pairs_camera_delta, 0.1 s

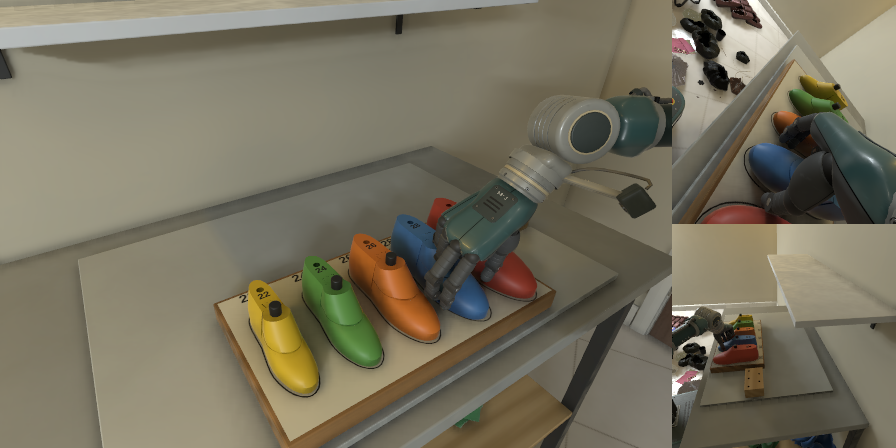R 169 79 533, -7 75 66, -85 30 -43, 68, tips 15 5 125, 24 88 126, 6 88 125, -10 40 66, -21 39 60. Base. Camera 1226, -1 -84 -54

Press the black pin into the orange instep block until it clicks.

position x=+1 y=+7 z=+4 rotation rx=+0.0 ry=+0.0 rz=+0.1 thumb thumb_x=+0 thumb_y=+0 thumb_z=+0 index index_x=+0 index_y=+0 index_z=+0 middle middle_x=+0 middle_y=+0 middle_z=+0 ring ring_x=+0 ring_y=+0 ring_z=+0 little little_x=+0 little_y=+0 little_z=+0 | base forward=+0 left=+0 turn_left=+0.0
